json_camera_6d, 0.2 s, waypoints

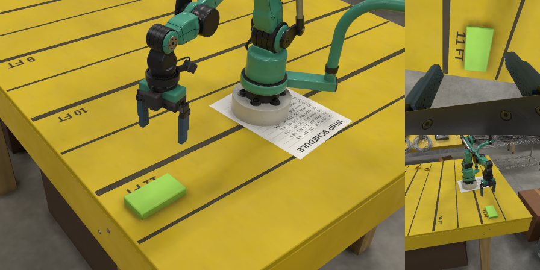R -72 -13 907, -4 79 61, 85 35 -40, 76. Camera 696, 4 -79 -61
{"arm": {"position": [-0.072, -0.013, 0.907], "rotation": [0.532, -0.500, 0.684, 0.846, 0.354, -0.399], "gripper": 0.076}}

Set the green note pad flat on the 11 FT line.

{"arm": {"position": [-0.083, 0.032, 0.914], "rotation": [0.617, -0.460, 0.638, 0.786, 0.404, -0.469], "gripper": 0.076}}
